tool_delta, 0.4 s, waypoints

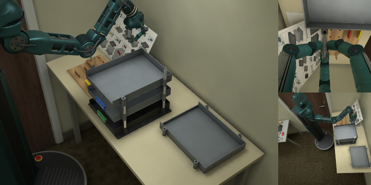R -32 1047 1505, -6 99 9, -99 -5 -12, 9, tips 0 -13 151, 11 6 152, -11 7 152. Base. Camera 1363, 0 68 73, 100 0 0

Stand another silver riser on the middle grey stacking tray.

R499500502501502501491t500511495i484492491m514490492 B500500500
